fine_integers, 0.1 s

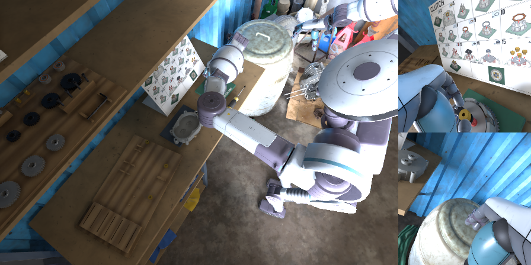R 299 -653 152, 0 0 -100, 94 -35 0, 119, tips 21 -14 152, 30 130 154, 6 130 155. L 687 -252 96, 0 1 -100, -64 -77 0, 15, tips 24 -33 133, 26 -83 135, 9 -54 93. Base. Camera 324 556 1185, 23 -37 -90, -89 -44 -5
29906,-65318,15165,25803,17914,-99,11900,2131,-1358,15191,2992,12958,15360,576,13026,15451,68717,-25153,9579,-29473,10707,37,1515,2423,-3332,13336,2561,-8340,13534,877,-5435,9251,0,0,0

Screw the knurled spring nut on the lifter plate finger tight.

29925,-65352,15137,25806,17916,-91,11900,2125,-1353,15192,2996,12954,15362,572,13023,15453,68717,-25188,9562,-29437,10719,64,1068,2423,-3732,13336,2611,-7940,13534,878,-5412,9232,5,-4,0
